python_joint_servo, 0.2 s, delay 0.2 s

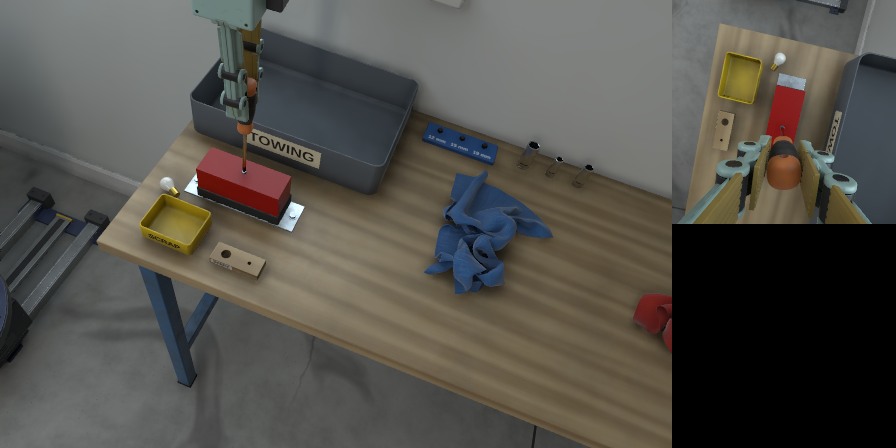R joints -26 39 89 0 51 20, 786 374 254, 0 0 -100, -11 99 0, 32. Torso joints 167. Camera 1084 -180 825, -12 57 -81, 92 37 12
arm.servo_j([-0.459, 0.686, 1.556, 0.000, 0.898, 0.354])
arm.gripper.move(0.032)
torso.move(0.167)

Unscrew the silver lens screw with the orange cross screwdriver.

arm.servo_j([-0.459, 0.685, 1.563, 0.000, 0.894, -0.316])
arm.gripper.move(0.022)
